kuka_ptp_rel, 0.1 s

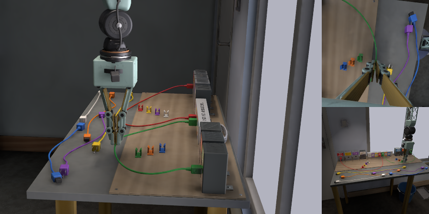R joints -19 46 135 0 -2 -70, 540 175 859, 1 0 -100, -100 2 -1, 3. Torso joints 222. Base. Camera 730 -1161 1330, -4 96 -27, 100 5 3

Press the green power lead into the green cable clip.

PTP_REL {A1 0.13, A2 0.26, A3 -2.78, A4 -1.38, A5 2.71, A6 -1.31}
GRIP(0.3)
